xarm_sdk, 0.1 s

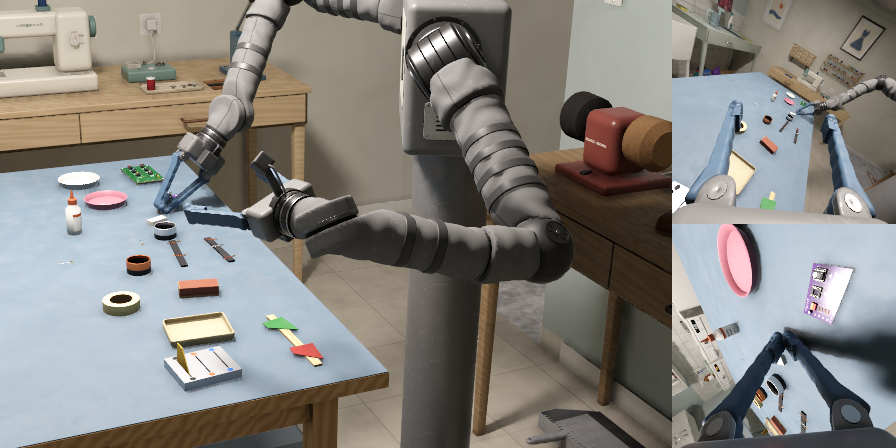R 601 -137 15, 55 41 -72, -58 -44 -69, 0. L 380 438 253, 67 -74 -7, -69 -65 32, 124. Camera 171 1908 765, 3 -93 -36, -100 -3 2
right.set_servo_cartesian([601.0, -137.4, 15.4, -136.4, -0.2, -53.1])
right.set_gripper_position(0)
left.set_servo_cartesian([379.8, 437.6, 253.1, 102.2, -70.9, 30.7])
left.set_gripper_position(850)

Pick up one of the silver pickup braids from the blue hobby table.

right.set_servo_cartesian([588.8, -139.8, 9.6, -137.1, 0.1, -54.0])
left.set_servo_cartesian([380.2, 437.5, 252.9, 102.3, -70.9, 30.6])
